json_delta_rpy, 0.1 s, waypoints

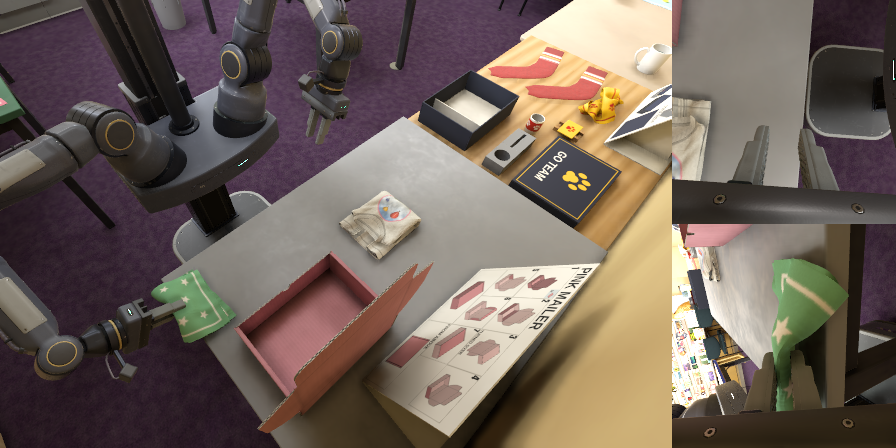R 446 -309 47, 0 87 -49, 0 -49 -87, 11. L 370 180 211, 0 -37 -93, -100 0 0, 26. Base. Camera 889 -253 832, -39 39 -83, 69 73 2

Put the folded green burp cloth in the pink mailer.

{"right": {"position": {"x": 1.0, "y": 10.2, "z": 18.0}, "rotation": {"roll": -9.1, "pitch": 0.2, "yaw": 0.0}, "grip": 0.05}, "left": {"position": {"x": 0.3, "y": 0.8, "z": 0.4}, "rotation": {"roll": -0.4, "pitch": -0.1, "yaw": -0.2}}, "base": {"forward": 0.3, "left": 0.1, "turn_left": 0.0}}
